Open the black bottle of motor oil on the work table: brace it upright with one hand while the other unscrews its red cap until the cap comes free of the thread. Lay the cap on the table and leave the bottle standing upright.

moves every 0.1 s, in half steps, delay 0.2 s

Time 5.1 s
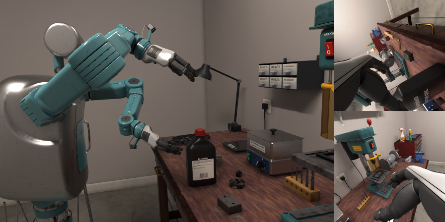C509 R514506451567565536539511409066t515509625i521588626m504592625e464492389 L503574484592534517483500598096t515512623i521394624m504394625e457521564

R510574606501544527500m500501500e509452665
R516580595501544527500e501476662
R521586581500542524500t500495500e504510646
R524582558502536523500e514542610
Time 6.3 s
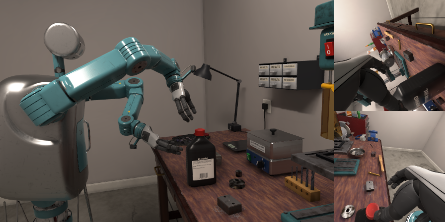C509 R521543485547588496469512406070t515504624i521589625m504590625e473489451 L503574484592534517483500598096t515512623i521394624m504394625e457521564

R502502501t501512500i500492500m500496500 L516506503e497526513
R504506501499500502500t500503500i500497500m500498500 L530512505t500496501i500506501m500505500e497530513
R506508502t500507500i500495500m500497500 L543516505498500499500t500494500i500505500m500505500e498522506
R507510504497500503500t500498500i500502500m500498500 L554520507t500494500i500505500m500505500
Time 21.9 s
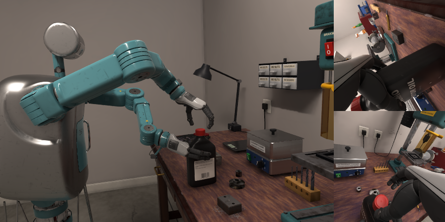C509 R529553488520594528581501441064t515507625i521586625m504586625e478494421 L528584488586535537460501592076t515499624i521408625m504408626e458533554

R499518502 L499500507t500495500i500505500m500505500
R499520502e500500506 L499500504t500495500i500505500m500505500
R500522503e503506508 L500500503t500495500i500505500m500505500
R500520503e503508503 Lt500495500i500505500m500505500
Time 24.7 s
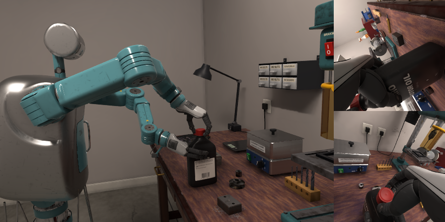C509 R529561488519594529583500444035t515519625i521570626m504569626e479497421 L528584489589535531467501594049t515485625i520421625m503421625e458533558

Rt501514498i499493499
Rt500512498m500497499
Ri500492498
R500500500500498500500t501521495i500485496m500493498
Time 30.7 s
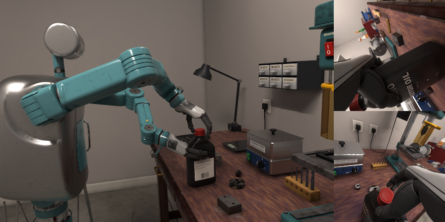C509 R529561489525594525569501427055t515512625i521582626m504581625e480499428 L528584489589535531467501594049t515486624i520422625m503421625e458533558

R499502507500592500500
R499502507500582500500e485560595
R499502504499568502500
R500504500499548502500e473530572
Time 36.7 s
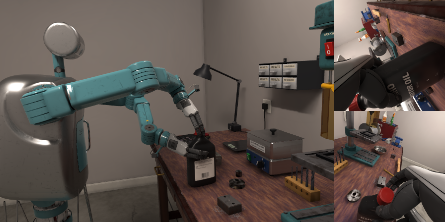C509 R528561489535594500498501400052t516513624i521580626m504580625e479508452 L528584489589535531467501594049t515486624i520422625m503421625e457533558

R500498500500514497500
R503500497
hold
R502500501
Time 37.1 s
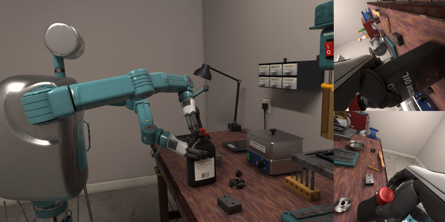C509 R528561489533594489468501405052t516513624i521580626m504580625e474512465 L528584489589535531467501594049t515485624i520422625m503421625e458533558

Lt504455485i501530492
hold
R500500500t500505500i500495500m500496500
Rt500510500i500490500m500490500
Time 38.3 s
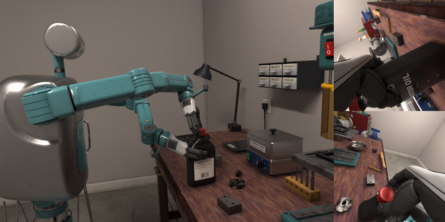C509 R528561489534594491471501404036t515520624i521572626m504571625e475511463 L528584489589535531467501594049t514486624i521422625m504421625e457533558

R503498497500450500500t501514498i500490498
R502498494502428501500i499489498m500495499e518452411
R501500493502414501500t501516497i499487497 Lt506455485i499529492m500517495
R501500493499404502500t501518495i499486496m500494498
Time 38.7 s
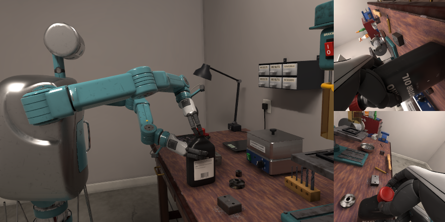C509 R528561489535594497490501400033t516523624i521571626m504571625e478509455 L528584489589535531467501594049t514486624i521422625m504421625e458533558

R502500494499400502500t501520494i500485496
R504502495499398502500e499492381
R504500495500400500500 L502502501
R505500497502400501500t501520495
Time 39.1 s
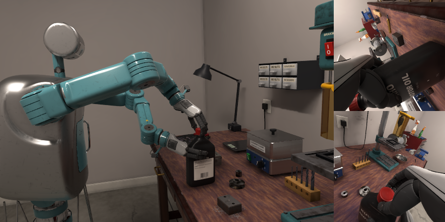C509 R529561489529594519554501416032t516522624i521570625m504570625e480500434 L528584489589535531467501594049t514486624i521422625m503421625e458533558

R505502497502400501500
R506502500500402500500
R506502500500406500500
R507500501500416503500
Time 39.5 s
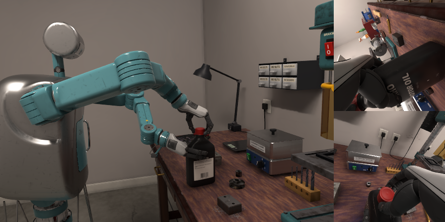C509 R528561488508594533596501473032t515522624i522570625m504570625e478502410 L528584489589535531467501594049t514486624i521422625m503422625e457533558

R507496501502424501500
R506494502502428501500 Lt507455484
R507494501502436501500
R506496502500448500500
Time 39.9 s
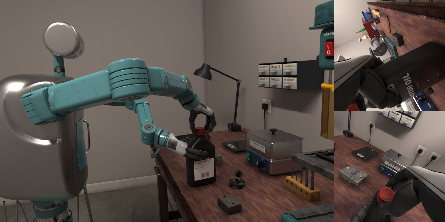C509 R529560489487594531594501535032t515522624i522570625m504570625e476507401 L528584489589535531467501594049t514486624i521422625m503422625e457533558

R502498501501470498500
hold
R500500500500498500500t501514497i499490497m500497499
hold
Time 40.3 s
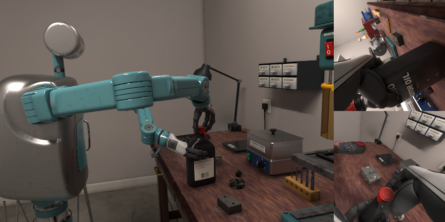C509 R529559489477594526575501566032t515523624i522570625m504570625e478513403 L528584489589535531467501594049t515486624i521422625m503422625e457533558

hold
R500496500i499489498
R500488500
R499470489
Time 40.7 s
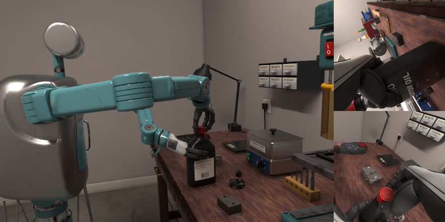C509 R529559489477594525575501566033t515522624i521570625m504570625e478513403 L528584489589535531467501594049t515486624i521422625m503422625e457533558

R498450475500502500500
R496462444500508500500t502515497m501496499
R494498411500514500500t502514497
R493544400500518500500e458512422
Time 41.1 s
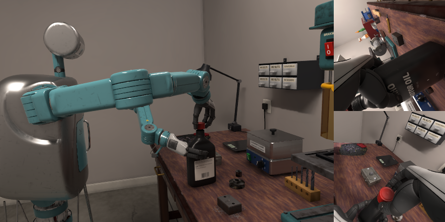C509 R529553486477594526575501566033t515522624i521571626m504570625e477511401 L528584489589535531467501594049t515486624i521422625m503422625e457533558

R493578410500520500500t501514497m500496499
R493600431499522502500
R494612448499522502500
R497620461499522502500
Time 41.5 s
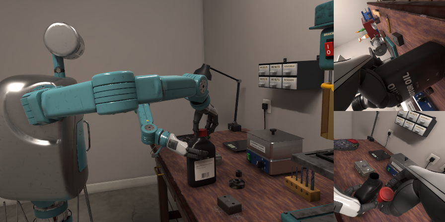C509 R528557470480594528582500558033t515522624i521570626m505570625e469513387 L528584489589534531467501594049t515486624i521422625m503422625e457533558

R496622471500520500500
R497622479500518500500e500538500
R499620486500512500500e508540512 Lt505455485
R499606492500508500500e511540518
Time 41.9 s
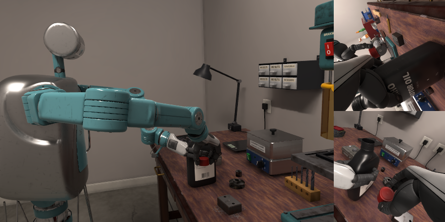C509 R527581460484594530590501544033t515522624i521570626m504570625e466521381 L528584489589535531467501594049t516486624i521422625m503422625e458533558

R498584496t501516497i499488497e508536515
R500556497t501518496i499486497m500495499e507526511
R501532498t501514497i500489497m500497499e505516507
R502514501e502508504
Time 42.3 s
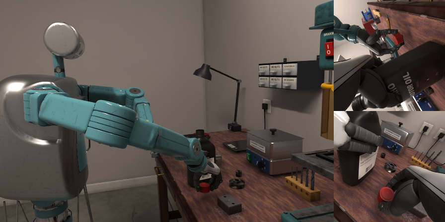C509 R527606457486594532593501537033t515522624i521570626m504570625e467529384 L528584489589535531467501594049t516486624i521422625m503422625e457533558

Re500502503
R500500500
hold
hold
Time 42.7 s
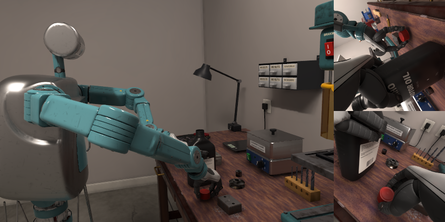C509 R527610457486594532593501537033t515522624i521570625m504570625e468531385 L528584489589535531467501594049t516486624i521422625m503422625e457533558

hold
R502504501
R502508501 Lt504455485
R500510500
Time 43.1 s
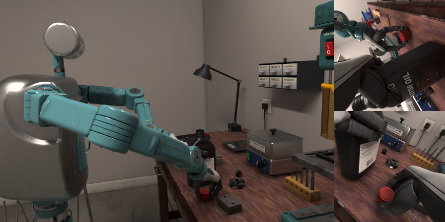C509 R527611457486594532593501537033t515522624i521570625m504570625e468531385 L528584489589535531467501594049t516486624i521422625m503422625e457533558

R500510500
R500510500
R500500500t502516497i499488498m500497500 L500500500
Rt502518496i499488497
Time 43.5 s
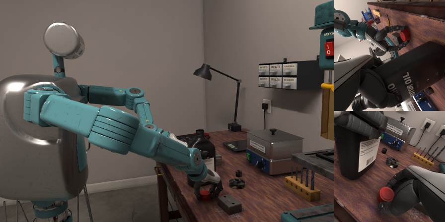C509 R527612457487594532593501536033t515522624i521570625m504570624e468532386 L528584489589535531467501594049t515486624i521422625m503422625e457533558

R500500500500500500500
Rm500496499
hold
hold
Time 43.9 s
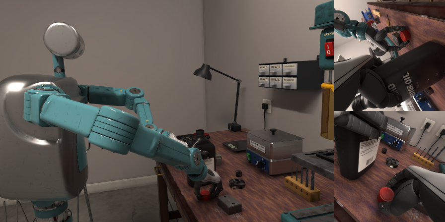C509 R527612457487594532593501537033t515522624i521570625m504570625e468532386 L528584489589535531467501594049t515486624i521422625m503422625e457533558

R498500499t502516496i499489497m500497499 Lt503459487i500527493m501515496
Rt501507499i500495499m500499500 Lt501480497i500512498m500507499
R500498500t500499500i501500500m501500500 L500498500t500501500i499500500m499500500
R500496500i500501500m500501500 Li500499500m500499500
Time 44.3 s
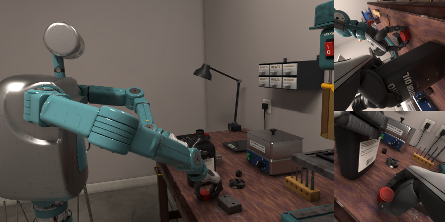C509 R527612457487594532593501537033t515522624i521570625m504570625e468532385 L528584489589535531467501594049t515486624i521422625m503422625e457533558

Rt500499500i500502500m500502500 Lt500501500i500499500m500499500
R500496500t500498500i500502500m500503500 L499498502i500499500m500498500
R500492500t500496500i500504500m500504500 L497498500t500502500i500497500m500497500
R499484502t500491500i500509500m500509500 L496498499t500508499i500491500m500491499
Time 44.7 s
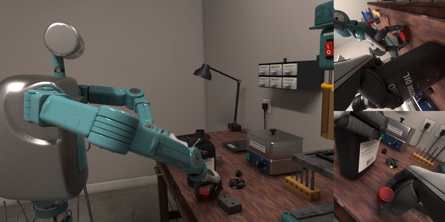C509 R527611457487594532593501537037t515520624i521572625m504571625e468532385 L528584489589535531467501594055t515489624i521419625m503419626e457533558

R497468500t500487500i500513500m500513500 L493496496t500511500i500484500m501484499
R496448499t500490500m500511500 L488494495t500513500i500483500m501483500
R488422498 L475490492t500514500i501485499m501484500
R480406496 L461484488i501493499m500492500
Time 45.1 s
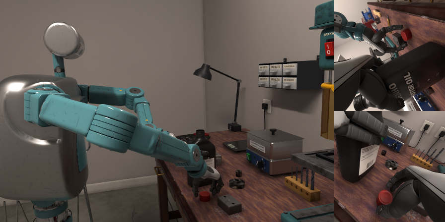C509 R527608457487594532593501536055t515511624i521582626m504581625e467530384 L527583488589535531467501594072t515496624i521409626m503409625e457533558

R467400493 L439474479i500499500m500498500e503484497
R458406491 L424464475e504478493
R455418491 L417458471e503478487
R455434491 L421456472m500501500e504480483
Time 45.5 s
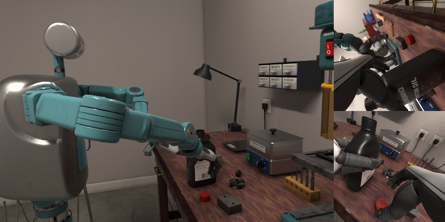C509 R523590456487594532593500536066t515506624i521587626m504587625e462523377 L519580486589535531467501594096t515510624i521395625m504395625e458531558

R464456493 L431458476
R475472495 L442462479e502498486
R488486498 L459470486e499510492
L472480492e498514496
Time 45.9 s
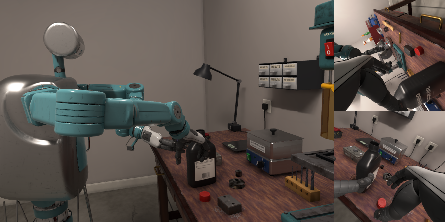C509 R514575454487594532593500536066t515506624i521587626m504587625e455519371 L503571480589535531467501594096t515510624i521397625m504396625e459527555

hold
L497498497
hold
hold
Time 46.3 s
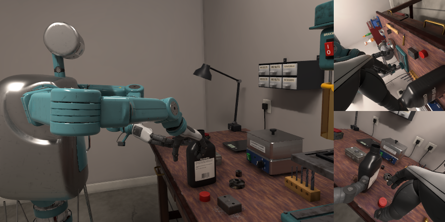C509 R512573453487594532593501536066t515506624i521587626m504587625e454518370 L496566478589535531467501594096t515510624i521397625m504396625e458528554

hold
hold
hold
hold
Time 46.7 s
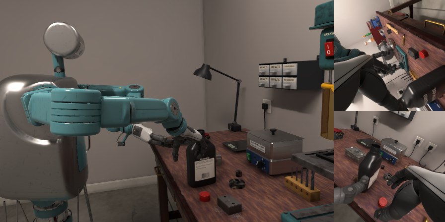C509 R513574453487594532593501537066t515506624i521587626m504587625e454518370 L496566478589535531467501594096t515510624i521397625m504396625e458528554

hold
hold
hold
hold
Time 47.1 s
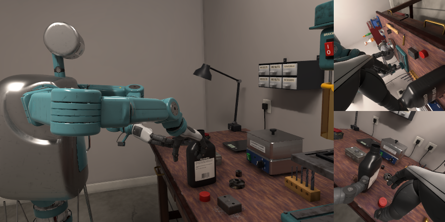C509 R513574453487594532593501537066t515506624i521587626m504587625e454518370 L496566478589535531467501594096t515510624i521397625m504396625e458528554

hold
hold
hold
hold
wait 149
done
